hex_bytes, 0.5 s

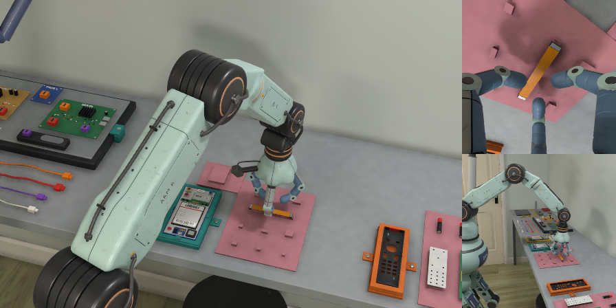R 140 1106 1176, 0 100 0, 27 0 96, 34, tips 0 -25 133, 22 12 132, -22 12 133. Base. Camera 1989, 3 63 77, 100 -4 0

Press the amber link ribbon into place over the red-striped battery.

8078018E7800800800C31800800800800800800800800800800800800
